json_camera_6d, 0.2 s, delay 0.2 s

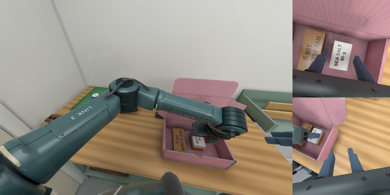R 420 132 324, -26 30 92, 91 -25 34, 33. L 240 169 444, 7 51 86, 99 9 -13, 62. Base. Camera 474, 0 -80 -60
{"right": {"position": [0.420, 0.132, 0.324], "rotation": [-0.329, -0.921, 0.206, 0.908, -0.249, 0.338], "gripper": 0.033}, "left": {"position": [0.240, 0.169, 0.444], "rotation": [0.141, -0.854, 0.500, 0.988, 0.086, -0.131], "gripper": 0.062}, "base": [0.000, 0.000, 0.000]}

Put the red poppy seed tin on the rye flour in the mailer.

{"right": {"position": [0.420, 0.132, 0.324], "rotation": [-0.329, -0.921, 0.206, 0.908, -0.249, 0.338], "gripper": 0.033}, "left": {"position": [0.182, 0.117, 0.412], "rotation": [0.134, -0.856, 0.500, 0.989, 0.082, -0.125], "gripper": 0.062}, "base": [0.000, 0.000, 0.000]}
